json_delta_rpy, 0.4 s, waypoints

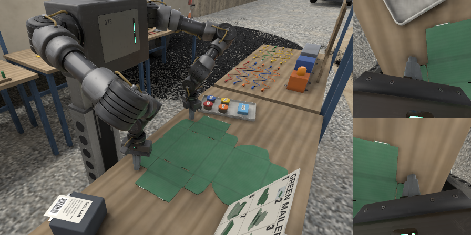R 318 -190 813, 0 -11 -99, -92 -38 5, 0. L 336 258 813, 0 11 -99, 89 -46 -5, 0. Base. Camera 784 -698 1483, -41 73 -54, 86 50 2

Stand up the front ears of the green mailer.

{"right": {"position": {"x": 0.1, "y": 8.5, "z": -0.9}, "rotation": {"roll": 0.0, "pitch": -0.1, "yaw": 0.0}}, "left": {"position": {"x": -0.2, "y": -8.4, "z": -0.2}}}
